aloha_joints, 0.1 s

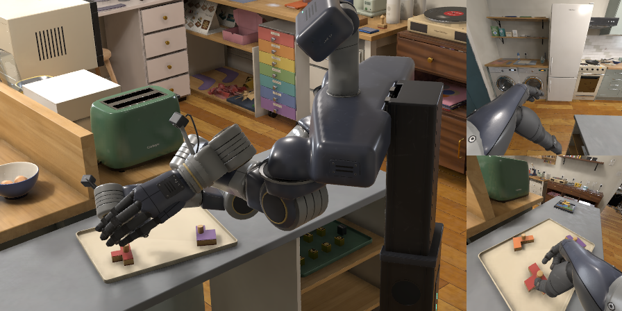R joints -37 64 4 31 -47 -111 145, 591 -25 71, 42 -17 -89, -36 -93 1, 20, tips 15 23 124, 15 71 125, 6 44 74, -10 41 66, -21 39 60. L joints -28 90 39 141 -70 -99 -15, 355 376 361, 68 1 -74, -23 -95 -22, 96, tips 15 12 123, 21 -106 124, 4 -106 125, -13 -107 122, -28 -104 102. Torso joints 599. Base. Camera -271 1467 1038, 32 -85 -41, -94 -33 -5
[-0.488, 1.564, 0.682, 2.456, -1.215, -1.719, -0.259, 1.00, 0.015, 0.012, 0.123, 0.021, -0.106, 0.124, 0.004, -0.106, 0.125, -0.013, -0.107, 0.122, -0.028, -0.104, 0.102, -0.653, 1.109, 0.079, 0.536, -0.818, -1.932, 2.539, 0.21, 0.015, 0.023, 0.124, 0.015, 0.071, 0.125, 0.006, 0.044, 0.074, -0.010, 0.041, 0.066, -0.021, 0.039, 0.060, 0.599, 0.000, 0.000, 0.000]

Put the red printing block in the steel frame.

[-0.488, 1.564, 0.682, 2.456, -1.214, -1.719, -0.259, 1.00, 0.015, 0.012, 0.123, 0.021, -0.106, 0.124, 0.004, -0.106, 0.125, -0.013, -0.107, 0.122, -0.028, -0.104, 0.102, -0.651, 1.104, 0.080, 0.539, -0.815, -1.925, 2.539, 0.21, 0.015, 0.023, 0.124, 0.015, 0.071, 0.125, 0.006, 0.044, 0.074, -0.010, 0.041, 0.066, -0.021, 0.039, 0.060, 0.599, 0.000, 0.000, 0.000]
